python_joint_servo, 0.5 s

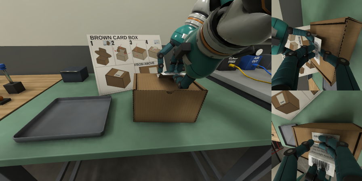R joints 73 41 -45 75 -91 85 -50, 554 -85 145, -1 44 -90, 4 -90 -44, 12, tips 0 -16 145, 12 13 146, -12 13 146. L joints 114 14 -101 102 -133 86 -56, 483 -102 164, 81 2 -59, -59 -1 -81, 8, tips 0 13 144, 12 -12 146, -12 -11 146. Torso joints 476. Base. Head 3 29. Camera 198 4 256, 88 4 -48, 5 -100 0
right.servo_j([1.283, 0.709, -0.779, 1.310, -1.589, 1.489, -0.865])
right.gripper.move(0.012)
right.move_thumb(0.000, -0.016, 0.145)
right.move_index(0.012, 0.013, 0.146)
right.move_middle(-0.012, 0.013, 0.146)
left.servo_j([1.989, 0.240, -1.756, 1.773, -2.323, 1.493, -0.975])
left.gripper.move(0.008)
left.move_thumb(0.000, 0.013, 0.144)
left.move_index(0.012, -0.012, 0.146)
left.move_middle(-0.012, -0.011, 0.146)
torso.move(0.476)
base.move(0.000, 0.000, 0.000)
head.move(0.049, 0.500)

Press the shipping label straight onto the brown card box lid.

right.servo_j([1.280, 0.707, -0.781, 1.307, -1.591, 1.487, -0.868])
right.gripper.move(0.021)
right.move_index(0.012, 0.024, 0.149)
right.move_middle(-0.012, 0.021, 0.148)
left.servo_j([1.952, 0.331, -1.611, 1.608, -1.963, 1.326, -1.327])
left.gripper.move(0.029)
left.move_thumb(0.000, 0.027, 0.146)
left.move_index(0.012, -0.019, 0.146)
left.move_middle(-0.012, -0.018, 0.146)
